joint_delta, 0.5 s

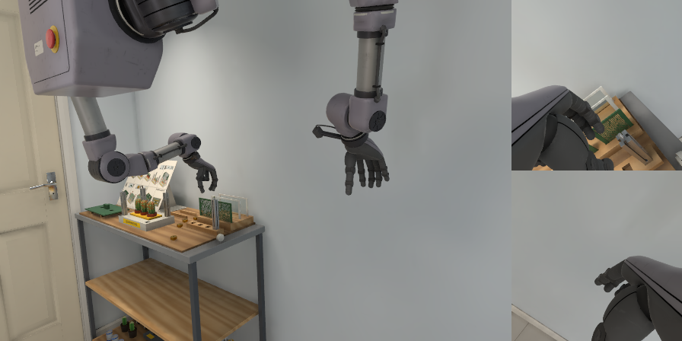R joints -65 130 103 -24 -23 153, 487 -387 280, 0 0 -100, 100 0 0, 96, tips 15 -12 123, 26 105 124, 5 106 125, -16 106 122, -40 102 103. L joints 8 0 97 1 -68 -1, 527 270 199, 0 0 -100, -100 1 0, 33, tips 15 -23 124, 23 -71 126, 5 -71 125, -11 -40 66, -27 -38 59. Torso joints 699. Base. Camera -321 -731 453, 75 65 -14, 65 -76 -4

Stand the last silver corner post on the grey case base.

R500499500498501502500 L505457494460500494501t500500500i500500500m500499500r500500499l500500500 B500500500
